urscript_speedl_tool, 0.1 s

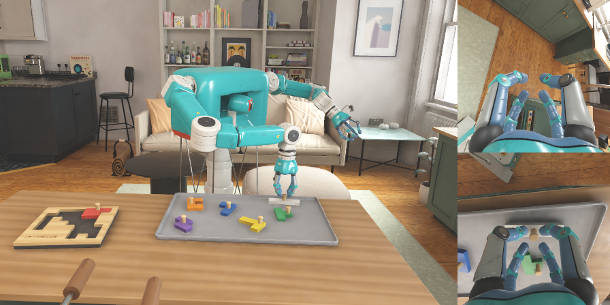R 208 484 1205, -1 100 -1, 61 0 -79, 29, tips 0 -21 123, 21 0 123, 0 21 123, -21 0 123. L 573 355 1570, 64 65 -41, 61 -76 -23, 30, tips 0 22 123, 22 0 123, 0 -21 123, -21 0 123. Base. Camera 533, 0 27 96, 100 -2 0

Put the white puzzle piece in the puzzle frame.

speedl(in_tool([-0.004, -0.002, 0.041, 0.00, 0.00, 0.00]), a=5) # right
rq_move(203) # right
set_thumb([0.000, 0.035, 0.008]) # right
set_index([-0.035, 0.000, 0.001]) # right
set_middle([0.000, -0.036, 0.001]) # right
set_ring([0.035, 0.000, 0.001]) # right
speedl(in_tool([0.000, 0.000, 0.000, 0.00, 0.00, 0.00]), a=5) # left
rq_move(195) # left
set_thumb([0.000, 0.000, 0.000]) # left
set_index([0.000, 0.000, 0.000]) # left
set_middle([0.000, 0.000, 0.000]) # left
set_ring([0.000, 0.000, 0.000]) # left
set_base([0.000, 0.000, 0.00])
